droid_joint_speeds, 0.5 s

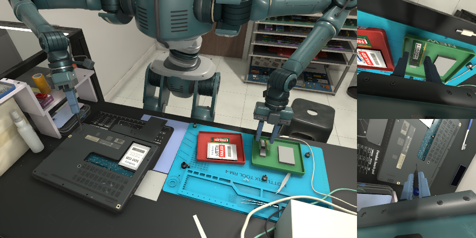R joints 98 65 -110 128 -107 56 -60, 416 -197 170, 32 26 -91, 73 55 41, 10. L joints 79 111 -123 135 -132 44 -137, 227 405 45, 27 -2 -96, -7 100 -4, 35. Torso joints 412. Base. Camera 824 327 625, -69 -28 -67, -35 94 -3

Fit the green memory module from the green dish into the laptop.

[0.00, 0.00, 0.00, 0.00, 0.00, 0.00, 0.00, 1.00, -0.02, -0.14, -0.07, -0.07, -0.14, -0.01, 0.22, 0.68, 0.000, 0.000, 0.000, 0.000]
